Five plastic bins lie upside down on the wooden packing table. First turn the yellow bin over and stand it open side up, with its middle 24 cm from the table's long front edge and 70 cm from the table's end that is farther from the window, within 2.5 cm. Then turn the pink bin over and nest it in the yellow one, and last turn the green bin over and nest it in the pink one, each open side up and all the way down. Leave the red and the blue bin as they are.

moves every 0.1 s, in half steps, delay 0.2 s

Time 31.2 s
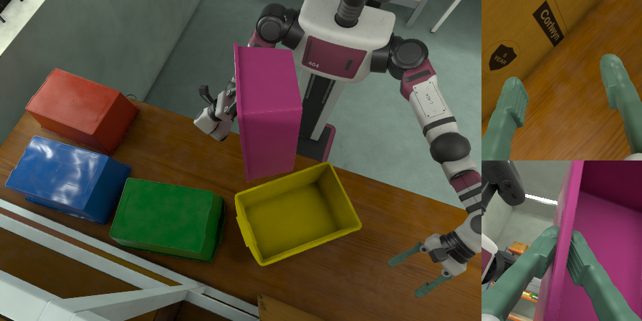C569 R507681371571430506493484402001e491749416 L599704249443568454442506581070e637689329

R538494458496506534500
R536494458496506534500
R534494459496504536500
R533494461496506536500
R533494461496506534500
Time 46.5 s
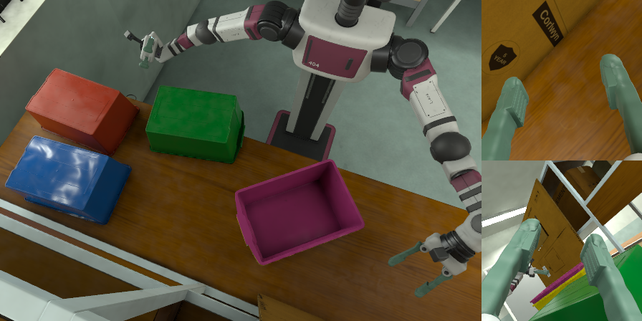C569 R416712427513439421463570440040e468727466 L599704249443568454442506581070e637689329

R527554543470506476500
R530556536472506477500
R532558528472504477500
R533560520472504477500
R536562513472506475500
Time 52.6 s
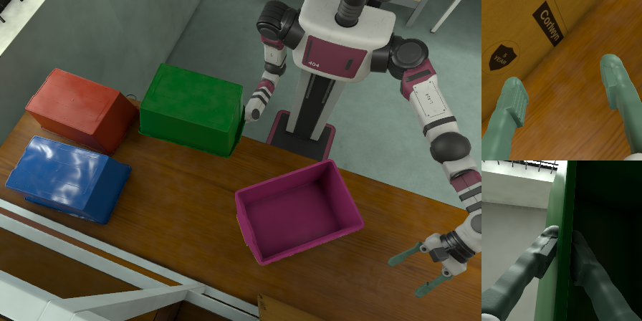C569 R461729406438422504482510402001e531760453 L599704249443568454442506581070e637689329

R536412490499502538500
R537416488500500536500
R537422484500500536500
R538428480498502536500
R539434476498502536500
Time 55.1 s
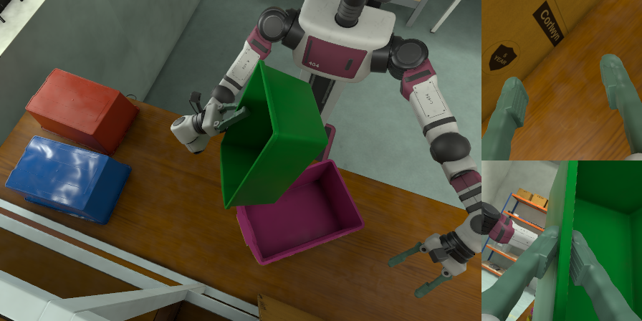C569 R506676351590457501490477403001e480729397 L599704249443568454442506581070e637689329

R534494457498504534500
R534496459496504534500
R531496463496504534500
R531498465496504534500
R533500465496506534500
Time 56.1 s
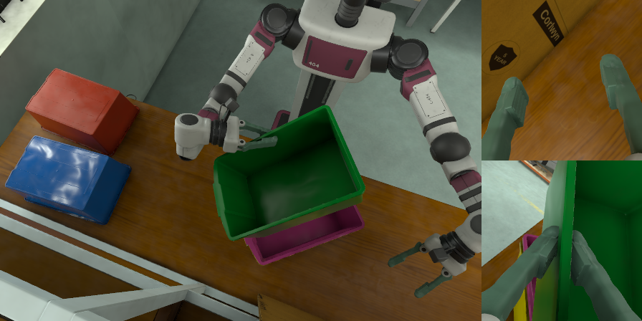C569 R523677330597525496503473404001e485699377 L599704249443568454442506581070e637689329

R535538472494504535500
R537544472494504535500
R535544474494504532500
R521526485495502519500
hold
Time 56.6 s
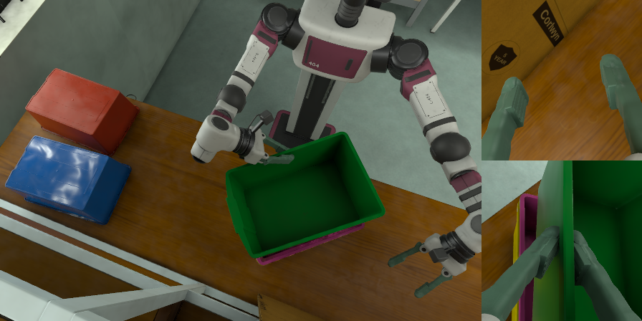C569 R533689321582556492509473404001e493696372 L599704249443568454442506581070e637689329

hold
R495496503496502497500
hold
R502498500496500499500
R502498500
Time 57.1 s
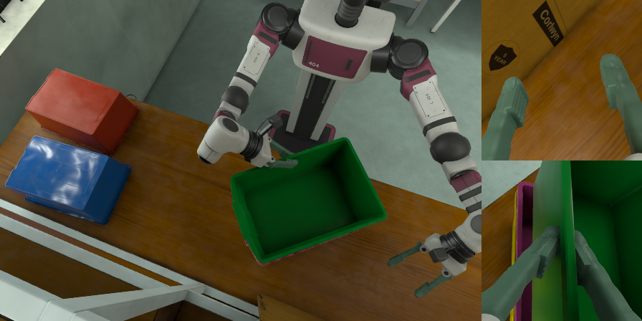C569 R534690321581558490509472404001e493696372 L599704249443568454442506581070e637689329

hold
hold
hold
R500496502
R502496502
R502496502
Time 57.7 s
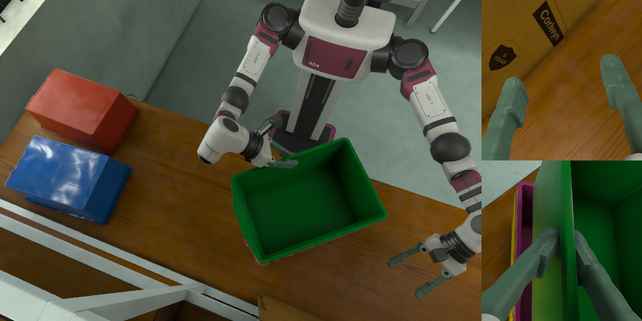C569 R534690321581558491509472405001e493696372 L599704249443568454442506581070e637689329

hold
hold
R497530506494500499500
R497562508492498499500
R499574504
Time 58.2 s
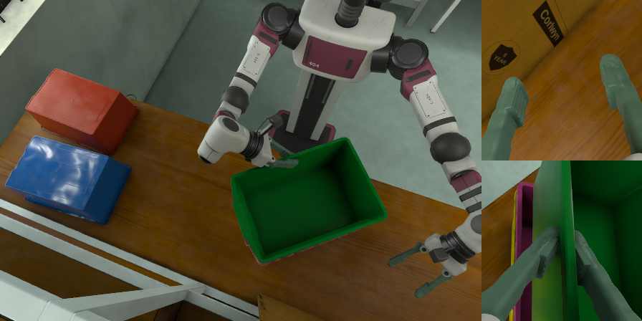C569 R534692321581558490509470405001e493699372 L599704249443568454442506581070e637689329

R500574500498498502500
R502570500
R504562501499500504500
R502548500
R500536502
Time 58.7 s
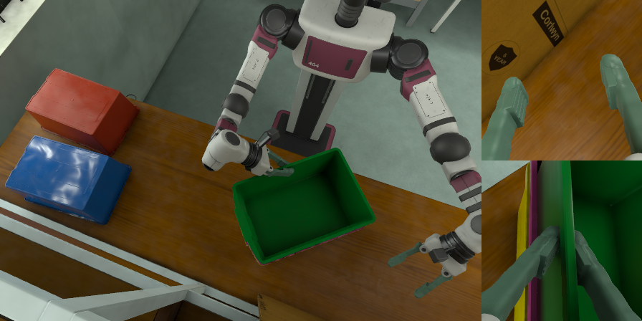C569 R534713321580559490511470405001e494713376 L599704249443568454442506581070e637689329

R500530502
R500524502
R500512500
hold
hold
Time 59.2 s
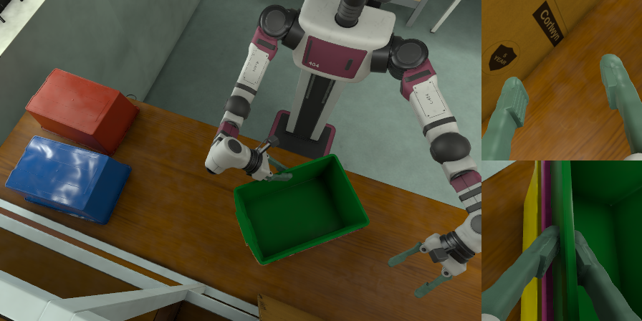C569 R534720321580560491511470405001e494717378 L599704249443568454442506581070e637689329

hold
R500498500500498500540
R500496500500498500540
R500492500498500500540
R500488502496500499540
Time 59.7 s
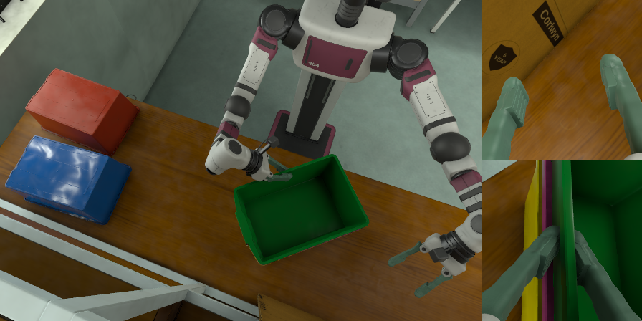C569 R534720321579560492512472405001e495716377 L599704249443568454442506581070e637689329

R500486502496500499540
R500484502498500500540
R500480502500500500540
R498474502500500500540
R490454500500502502534
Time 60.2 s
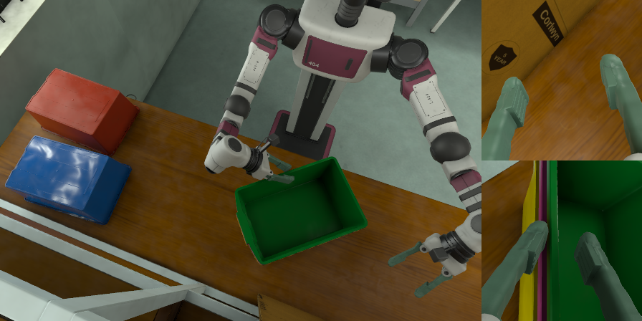C569 R534716322579560491512470405036e494715377 L599704249443568454442506581070e637689329

R475438502499506504500
R442458508496512509500
R408490514496518513500
R393506518495520517500
R391508521495520519500
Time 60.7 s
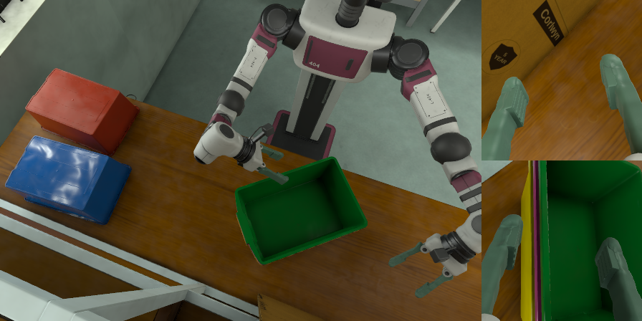C569 R519707323572566481504468405070e486708379 L600704249443568454442506581070e637689329

R396506526495522519500
R399504531494522521500
R400500537496522522500
R401498541498520522500
R401496545500520524500
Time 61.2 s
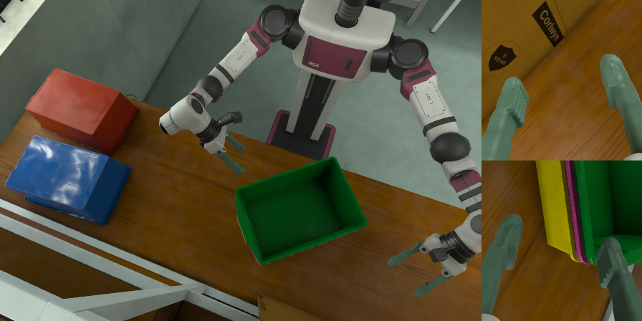C569 R493708331555576465492463407070e469706393 L599704249443568454442506581070e637689329

R409496543500520524500
R446496527499514516500
R484498509
hold
hold
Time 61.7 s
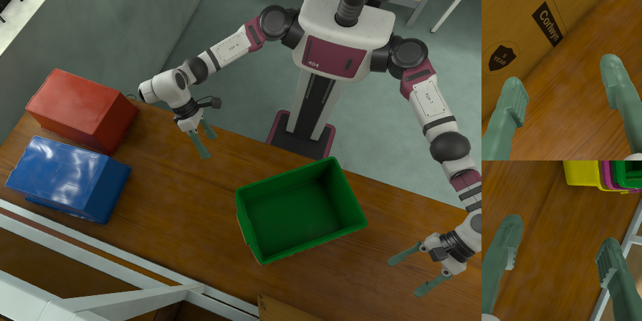C569 R475707339537583458485461409070e461702405 L599704249443568454442506581070e637689329

hold
hold
hold
R500502500
hold
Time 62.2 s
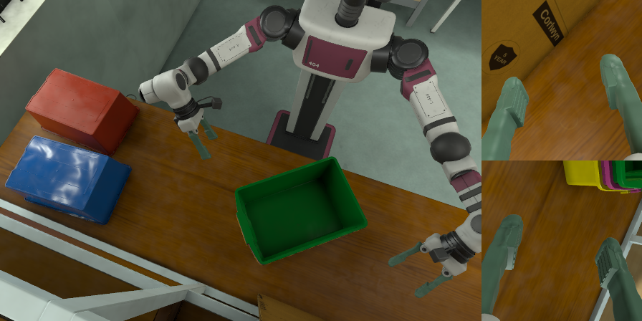C569 R475707339537583458486461409070e461702404 L599704249443568454442506581070e637689329

hold
hold
hold
hold
hold
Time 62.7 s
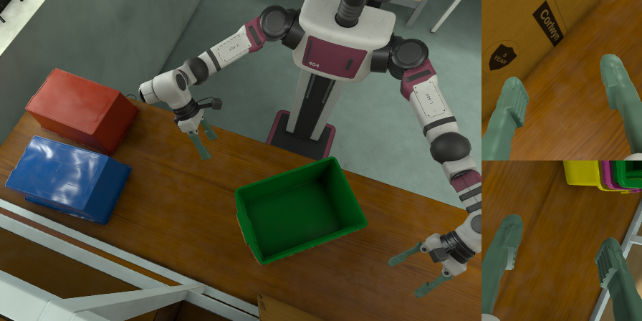C569 R475707339537583458486461409070e461703404 L599704249443568454442506581070e637689329

hold
hold
hold
hold
hold
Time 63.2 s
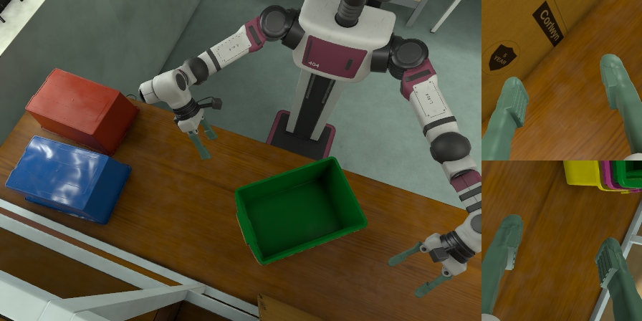C569 R475707339537583458486461409070e461703404 L599704249443568454442506581070e637689329

done
